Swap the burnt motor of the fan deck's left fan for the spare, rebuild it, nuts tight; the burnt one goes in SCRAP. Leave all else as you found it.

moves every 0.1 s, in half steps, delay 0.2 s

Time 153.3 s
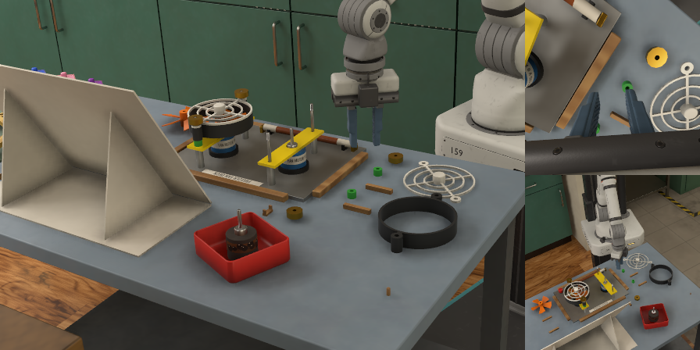C526 R538659600499600500599501514030e592536640

R507512497498478500500
hold
R500500500500500500500
hold
hold
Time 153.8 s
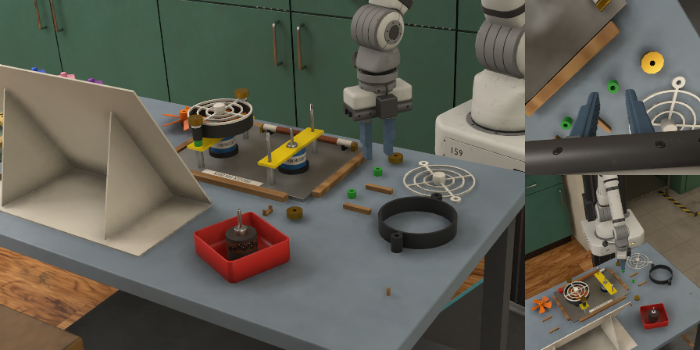C526 R541662599500600500594500533030e591537639

R500510500
R500524500
R500534500
R500536500
R502530500
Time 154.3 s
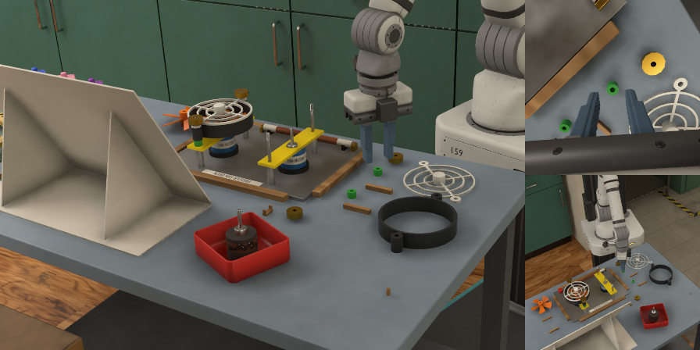C526 R541666598500600500594500533030e588538636

R502522500
R500510500
hold
hold
R500500500500500500470
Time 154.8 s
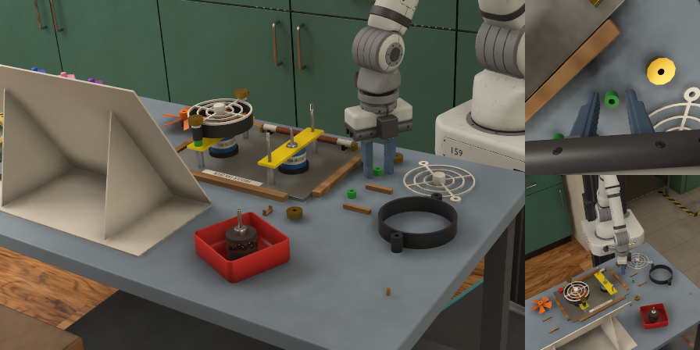C526 R541672598500600500594500533030e585539634

hold
hold
hold
hold
hold
hold
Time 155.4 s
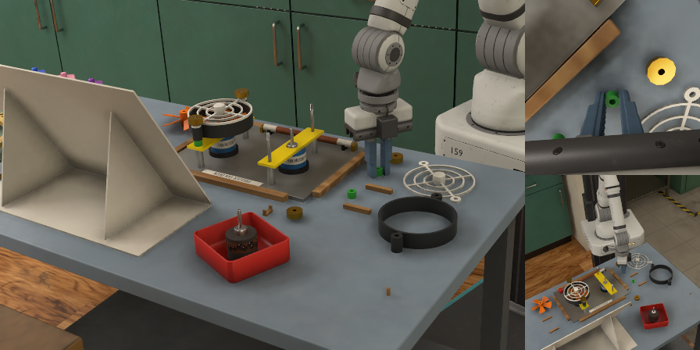C526 R541672598500600500594500533015e585539634

hold
R498486502500492500500
R495472505500480500500
R487462512500472500500
R478458518500466500500
R470454527500462500500
R465450532500462500500
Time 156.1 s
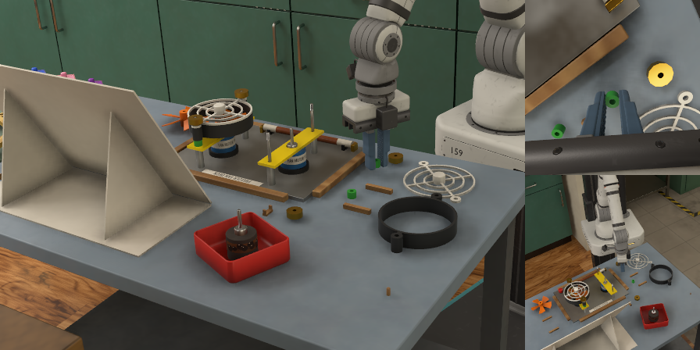C526 R540667600500600500589500545015e588538637

R460446537502462500500
R458448538502462500500
R455450540502462500500
R455452540500462500500
R456456538500462500500
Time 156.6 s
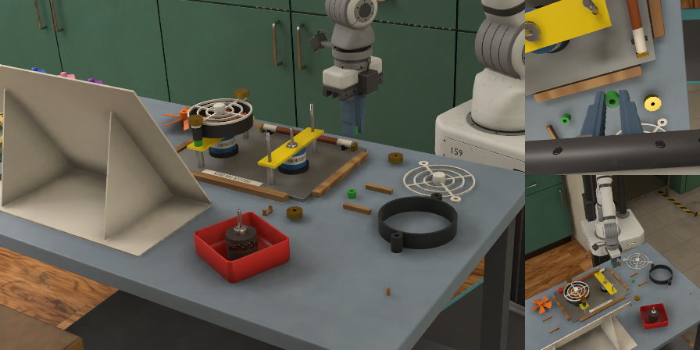C526 R529652609500600500566500575015e593536645

R458462536502462502500
R465472532502462502500
R470480527500462500500
R478492518500462500500
R485502511502466500500
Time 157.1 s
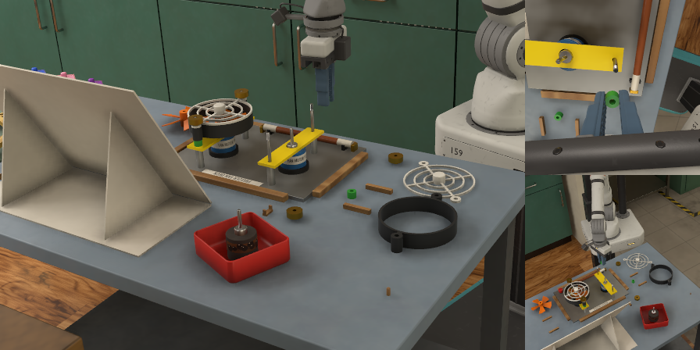C526 R519643618500600500538500592015e592535648

R495504505502478500500
hold
hold
R500500500
R498502502
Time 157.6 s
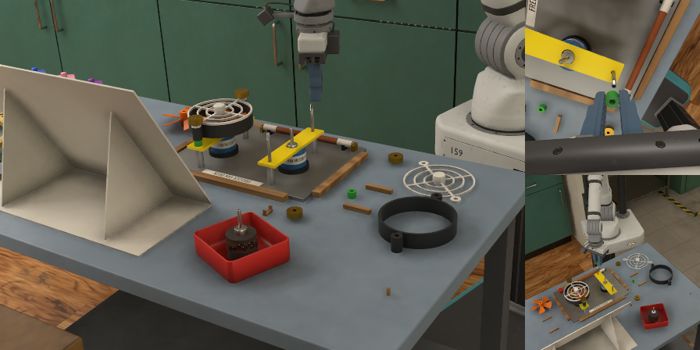C526 R516642621500600500515500599015e591536648

R491504502
R487506505
R489508504
R496510501
R500514500
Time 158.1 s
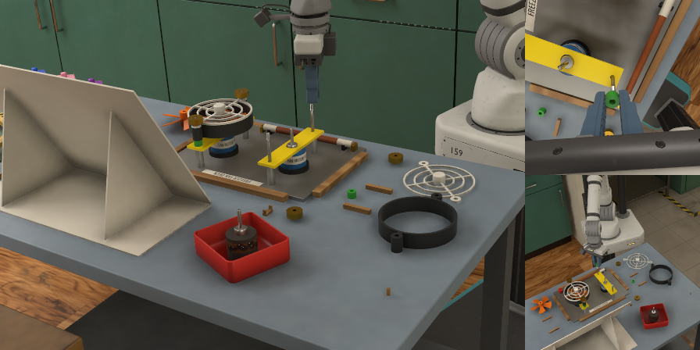C526 R514643622500600500515500599015e589536648

R502514500
R502510500
hold
hold
hold
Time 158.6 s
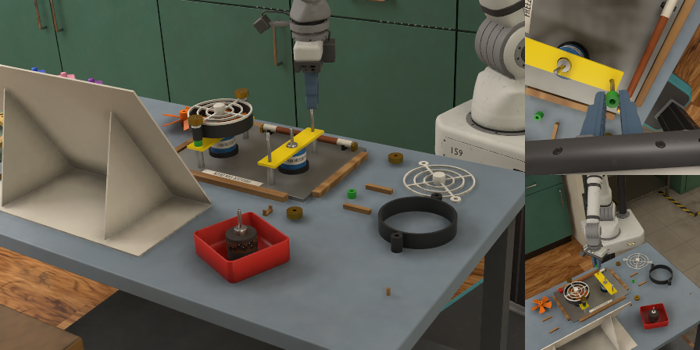C526 R514646622500600500515500599015e587537647

R498516500
R498536500
R500548500
R500550500
R500538500
R500524500
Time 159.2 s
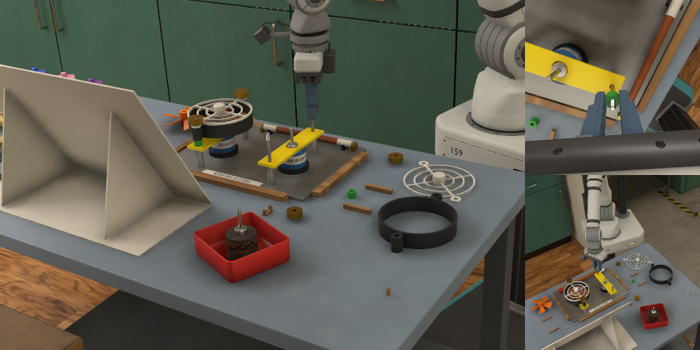C526 R514654622500600500515500599015e582538645

R500512500
R500504500500500500511
hold
R500500500
hold
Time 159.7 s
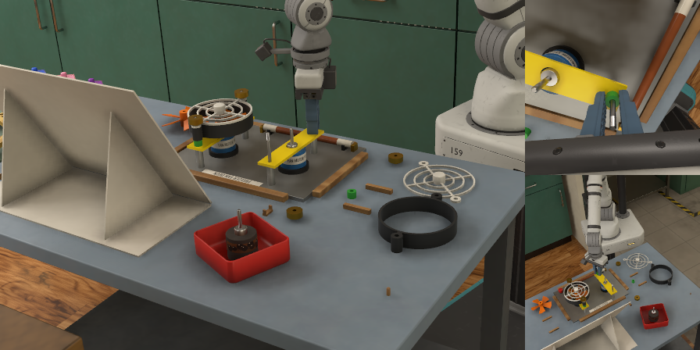C526 R514659622500600500515500599018e580539644

hold
hold
R500482500
R500462500
R502446500
R502440498500500500504
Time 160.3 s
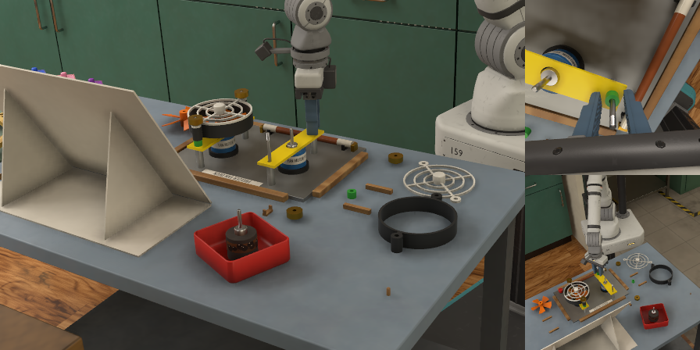C526 R514657622500600500515500599026e581539645

R501438494
R504444489500498500500
R508460471500494500500
R516480452500494500500
R522502431498494500500
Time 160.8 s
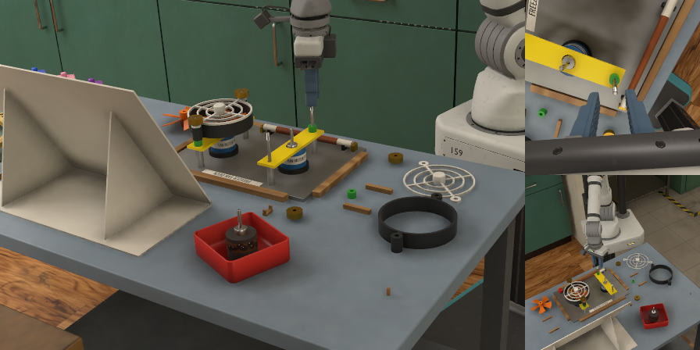C526 R514642620500600500515500599030e589536647

R527520416498494500500
R528536410500494500500
R528546410500494500500
R528552414
R526554420498496500500
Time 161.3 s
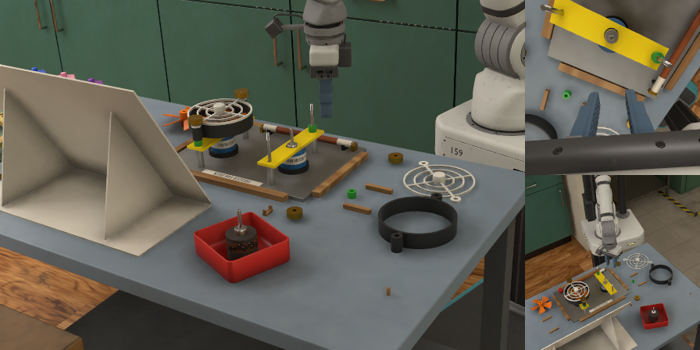C526 R521645599500600501508499600030e587538639

R522554429498494500500
R518552440498494500500
R512542460500494500500
R509532477500494500500
R504516491
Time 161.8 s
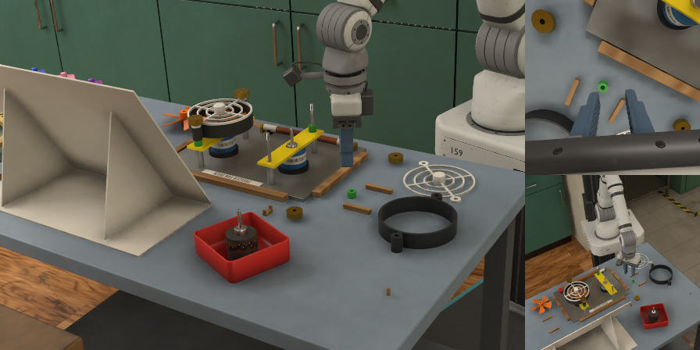C526 R526658581500600500504500600030e582542629

hold
hold
hold
hold
R502512502
R502526502
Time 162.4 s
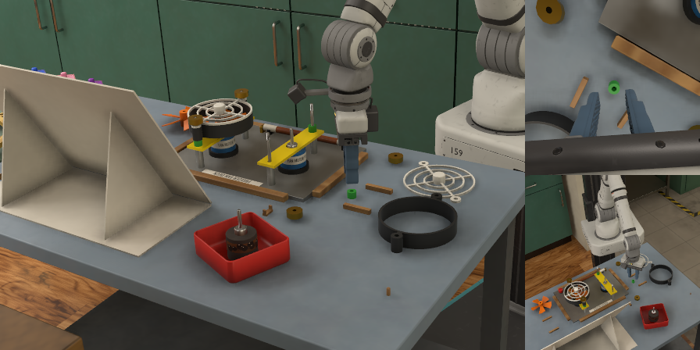C526 R527662578500600500501500600030e580543626

R502534500
R502534500
R502530500
R500522500
R500512500
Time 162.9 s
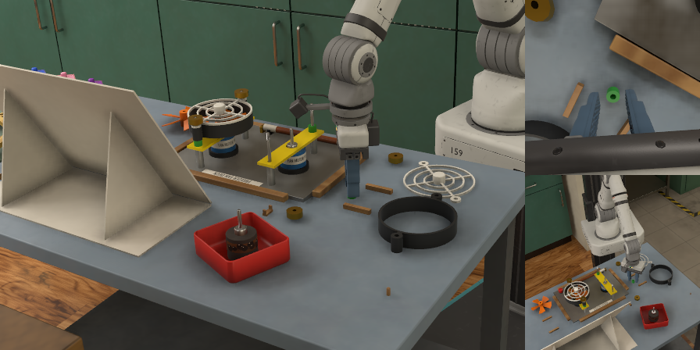C526 R528670579500600500501500600030e577545623

hold
hold
R500500500500500500470
hold
hold
hold
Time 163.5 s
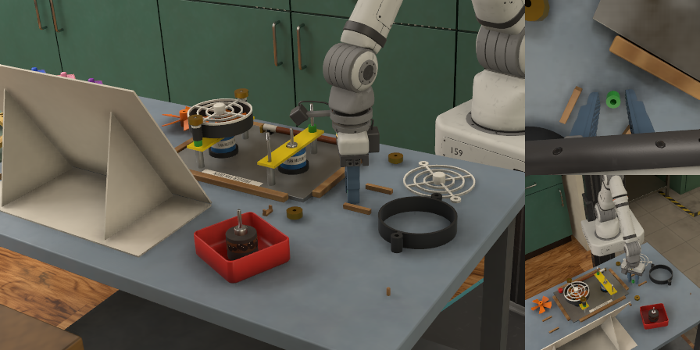C526 R528672579500600500501500600027e575546622

hold
hold
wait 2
R496482501
R489464506
R473450513
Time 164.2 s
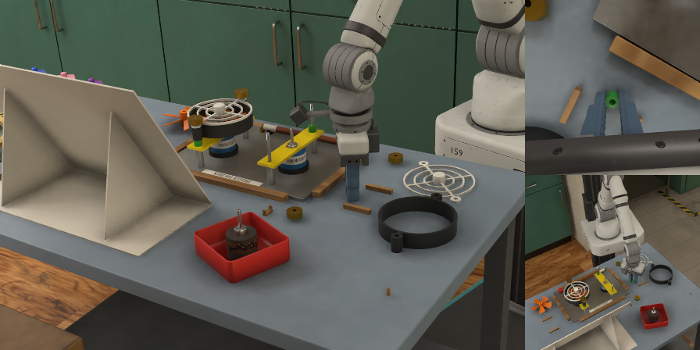C526 R528672579500600500501500600015e575546622

R456442518
R440434523
R431430529
R426430532
R425436530
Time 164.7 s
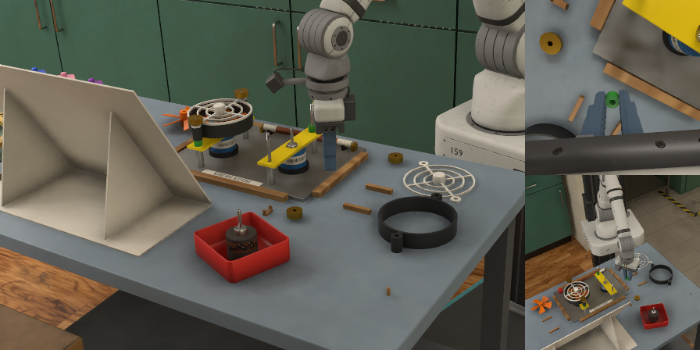C526 R517656583500600500501500600015e577544628

R429448527
R438460524
R455478520
R471496513
R485504505
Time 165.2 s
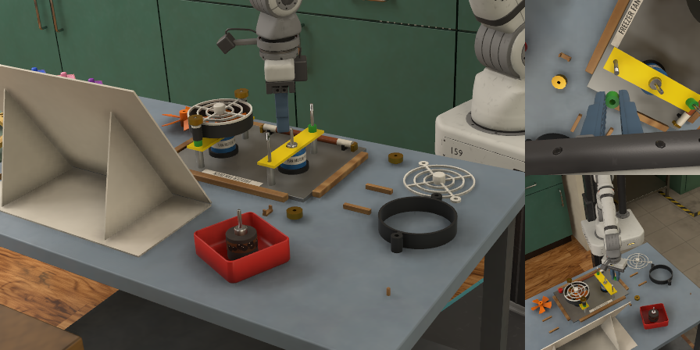C526 R498642590500600500501500600015e572545632

hold
hold
hold
R492502500
R484504501
R487508502
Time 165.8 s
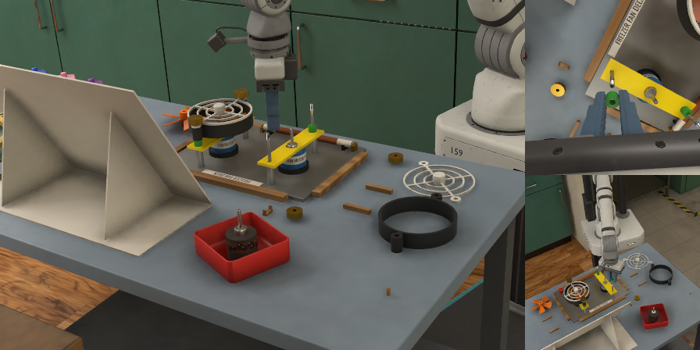C526 R496642591500600500501500600015e570546632

R496512499
R500512500
R500514500
hold
hold
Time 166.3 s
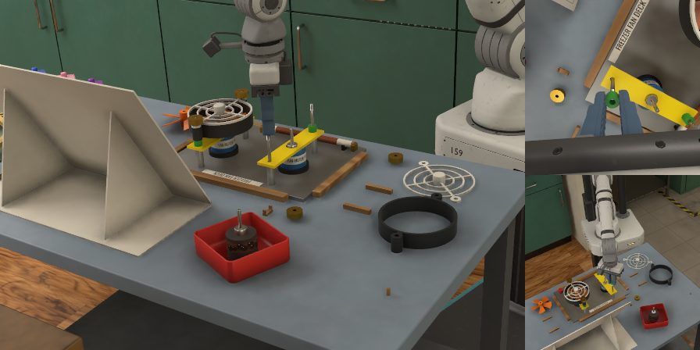C526 R493645591500600500501500600015e567547632

hold
R500518500
R500538500
R500550500
R500548500
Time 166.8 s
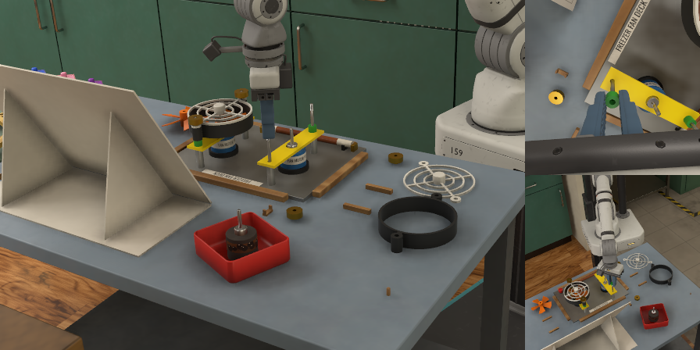C526 R493647591500600500501500600015e567548631

R500536500
R500524500
R500512500
R500504500500500500511
hold
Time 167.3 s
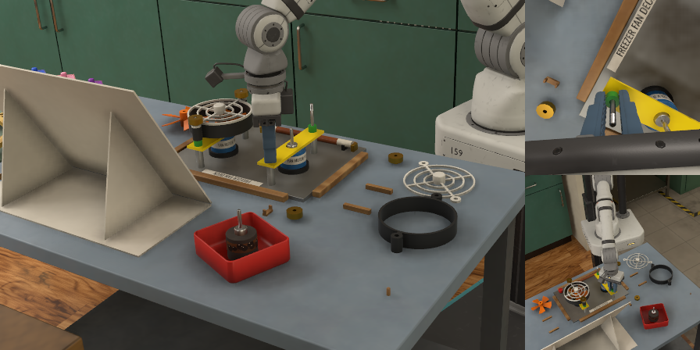C526 R493658591500600500501500600015e562551629

R500500500
hold
hold
hold
R502480500
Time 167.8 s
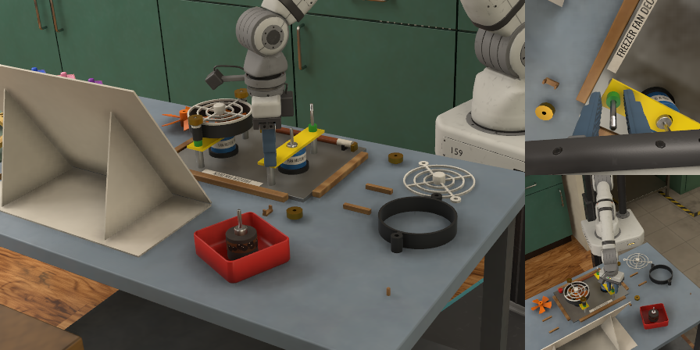C526 R493659591500600500501500600025e562551629

R502460502
R500442500
R500438502500502500511
R496438507500510500500
R490444520500520500500
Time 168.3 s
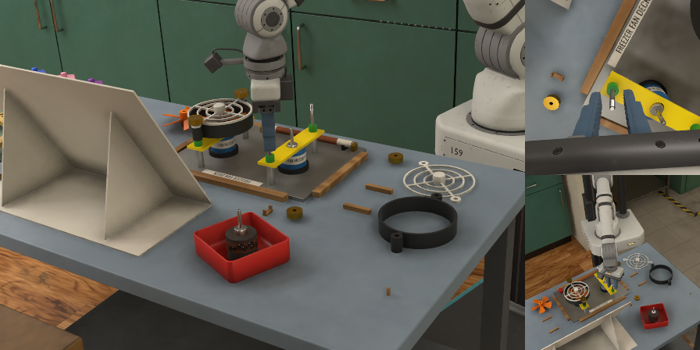C526 R493650591500600500502500600026e565549630

R475456544500528500500
R460468565500530500500
R450480584500532500500
R445490593500532500500
R444500595500532500500
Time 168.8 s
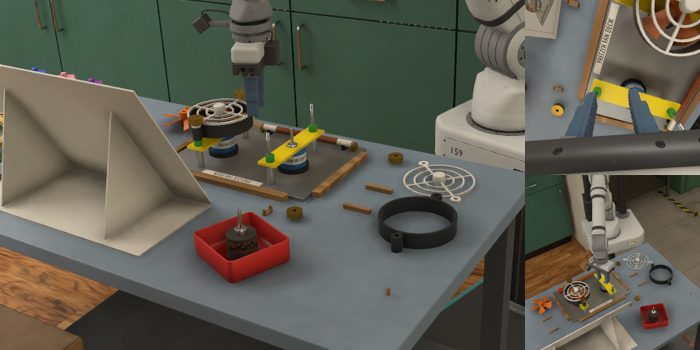C526 R485637605500600500526500597037e566546637

R444506595500532500500
R444510595500532500500
R444514595500530500500
R444518595502530500500
R444522595502532500500
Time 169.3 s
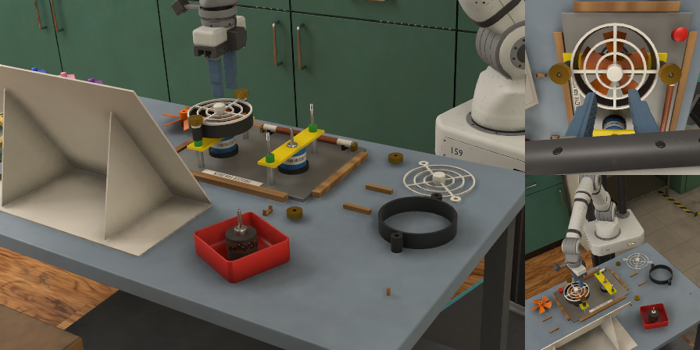C526 R472638628500600499551501586037e559549644

R445526593500532500500
R447530591500532500500
R449536590502532500500
R450542586502532502500
R454548574500532502500
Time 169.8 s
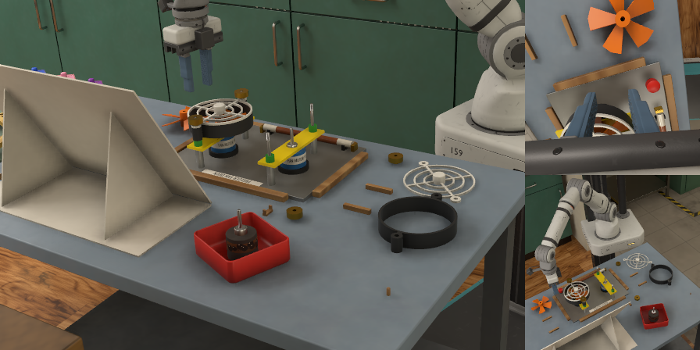C526 R457645653501600499574500567037e547558654

R463548560500530500500
R478544538500530500500
R490536518502530500500
R497520505502518500500
R498506500500506502500
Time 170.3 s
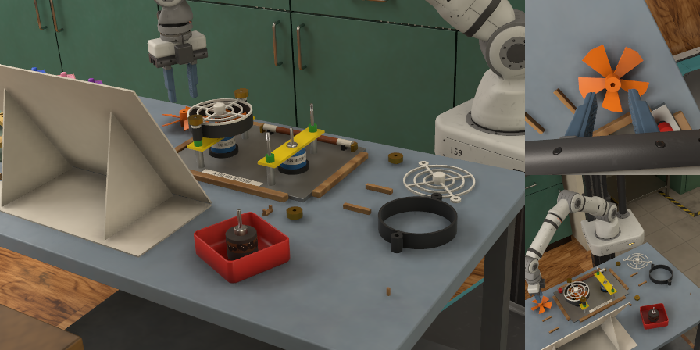C526 R448658669500600500592500540037e535570662

hold
R502498500500500500500
hold
R500502500
R502516500
R502530500
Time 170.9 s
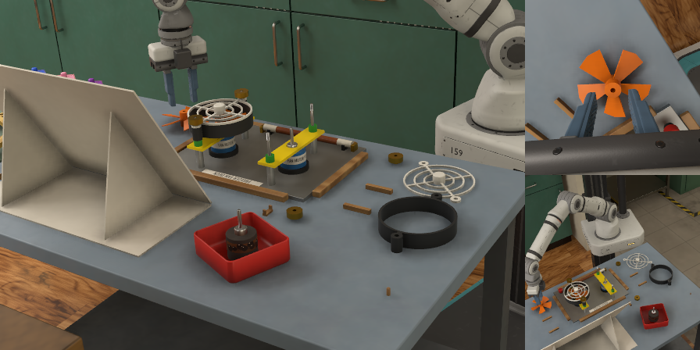C526 R447659669500600500593500538037e535570662

R502534500
R500528500
R500516500
R500506500
hold
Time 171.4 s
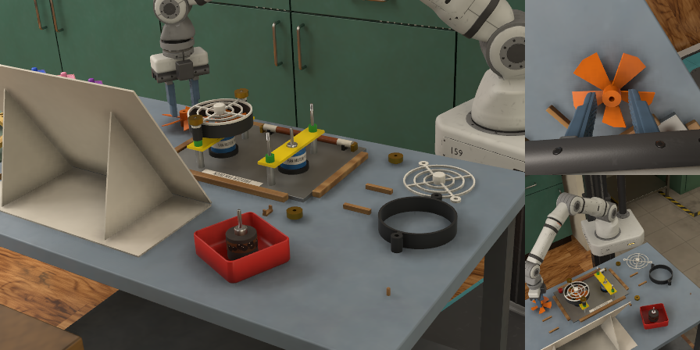C526 R448666669500600500593500538037e533572663

R500498500500500500464
hold
hold
hold
hold
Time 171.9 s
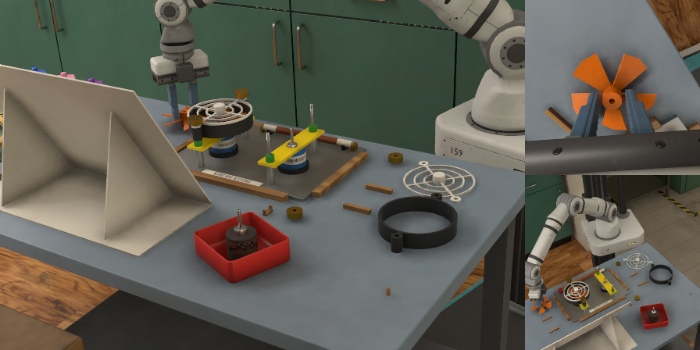C526 R448666669500600500593500538025e533572663

hold
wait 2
R502480498500494500500
R502458498500486500500
R508432491500478500500
R515418485500472500500
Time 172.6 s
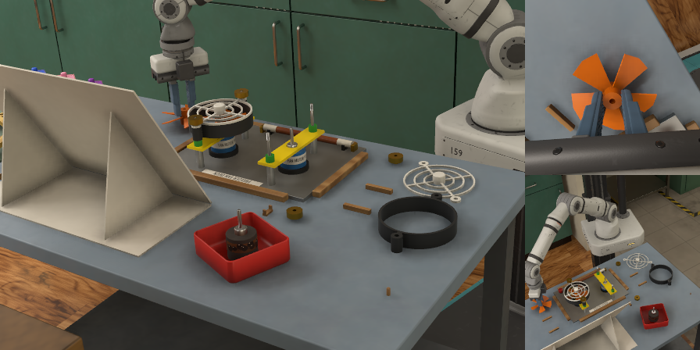C526 R448662669500600500591500542020e535571662

R528410471500470500500
R541412457500470500500
R552422445500470500500
R560434437500472498500
R565446431500472498500
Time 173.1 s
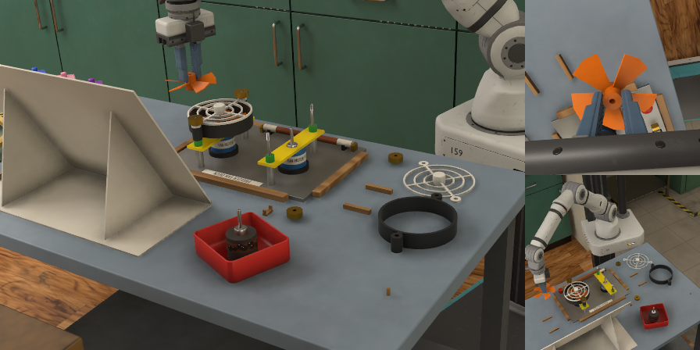C526 R456640660499600500576501565020e547558658

R568458426500470500500
R573470423500470500500
R575478421500472500500
R573486421498472498500
R573492421498470498500
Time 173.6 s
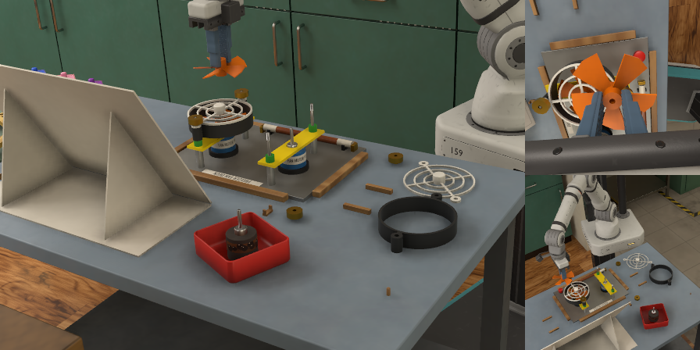C526 R475630640499600500556500583020e564546650

R573502421500470500500
R575508419500470500500
R575518421500472500500
R570526424498472498500
R562536433498470498500
